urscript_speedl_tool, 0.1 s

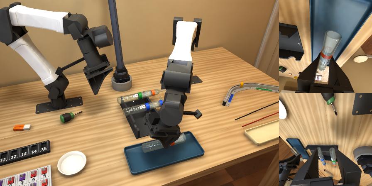R -182 493 700, 30 94 -17, -34 27 90, 50. L 80 568 498, -34 94 -9, 30 1 -95, 29. Camera 617, -1 59 81, 100 1 0

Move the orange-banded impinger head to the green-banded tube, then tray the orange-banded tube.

speedl(in_tool([0.000, 0.000, 0.000, 0.00, 0.00, 0.00]), a=5) # right
rq_move(85) # right
speedl(in_tool([0.000, 0.000, 0.000, 0.00, 0.00, 0.00]), a=5) # left
rq_move(189) # left
